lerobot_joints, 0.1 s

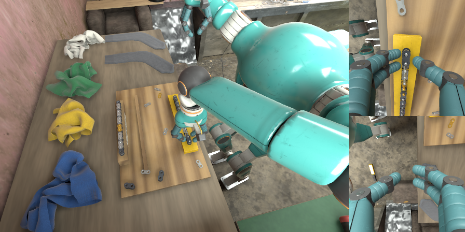R joints 154 94 -65 130 141 -110 91, 289 -232 229, 0 0 -100, 99 -17 0, 18, tips 0 -18 145, 12 17 146, -12 17 147. L joints 149 60 -100 114 -65 76 70, 444 78 56, -2 0 -100, 99 -14 -2, 18, tips 0 18 145, 12 -17 147, -12 -17 147. Torso joints 293. Base. Camera 601 334 550, -23 -57 -79, -93 38 1
{"right_j1.pos": 153.9, "right_j2.pos": 94.0, "right_j3.pos": -64.7, "right_j4.pos": 129.6, "right_j5.pos": 141.4, "right_j6.pos": -109.8, "right_j7.pos": 90.6, "right_grip.pos": 14, "right_thumb_x.pos": 0.0, "right_thumb_y.pos": -17.9, "right_thumb_z.pos": 145.1, "right_index_x.pos": 11.5, "right_index_y.pos": 16.8, "right_index_z.pos": 146.5, "right_middle_x.pos": -11.5, "right_middle_y.pos": 17.1, "right_middle_z.pos": 146.6, "left_j1.pos": 148.8, "left_j2.pos": 60.3, "left_j3.pos": -100.2, "left_j4.pos": 114.0, "left_j5.pos": -64.8, "left_j6.pos": 75.8, "left_j7.pos": 69.8, "left_grip.pos": 14, "left_thumb_x.pos": 0.0, "left_thumb_y.pos": 17.8, "left_thumb_z.pos": 145.3, "left_index_x.pos": 11.5, "left_index_y.pos": -17.1, "left_index_z.pos": 146.6, "left_middle_x.pos": -11.5, "left_middle_y.pos": -17.1, "left_middle_z.pos": 146.8, "t1.pos": 293.3, "forward.pos": 0.0, "left.pos": 0.0, "turn_left.pos": 0.0}

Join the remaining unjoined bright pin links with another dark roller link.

{"right_j1.pos": 153.9, "right_j2.pos": 94.0, "right_j3.pos": -64.7, "right_j4.pos": 129.6, "right_j5.pos": 141.4, "right_j6.pos": -109.8, "right_j7.pos": 90.6, "right_grip.pos": 14, "right_thumb_x.pos": 0.0, "right_thumb_y.pos": -18.4, "right_thumb_z.pos": 145.1, "right_index_x.pos": 11.5, "right_index_y.pos": 16.9, "right_index_z.pos": 146.4, "right_middle_x.pos": -11.5, "right_middle_y.pos": 17.2, "right_middle_z.pos": 146.6, "left_j1.pos": 148.4, "left_j2.pos": 61.6, "left_j3.pos": -99.0, "left_j4.pos": 109.9, "left_j5.pos": -63.9, "left_j6.pos": 79.2, "left_j7.pos": 61.6, "left_grip.pos": 15, "left_thumb_x.pos": 0.0, "left_thumb_y.pos": 18.9, "left_thumb_z.pos": 145.3, "left_index_x.pos": 11.5, "left_index_y.pos": -18.1, "left_index_z.pos": 146.6, "left_middle_x.pos": -11.5, "left_middle_y.pos": -16.9, "left_middle_z.pos": 146.7, "t1.pos": 293.4, "forward.pos": 0.0, "left.pos": 0.0, "turn_left.pos": 0.0}
